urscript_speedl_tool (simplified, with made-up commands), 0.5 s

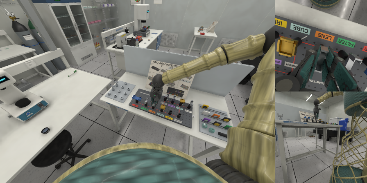R 139 608 472, 0 100 0, -91 0 41, 15. Base. Camera 1558, 0 71 71, 100 0 0

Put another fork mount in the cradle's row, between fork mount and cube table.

speedl(in_tool([0.001, 0.001, 0.010, 0.00, 0.00, 0.00]), a=5)
rq_move(183)
set_base([0.000, 0.000, 0.000])
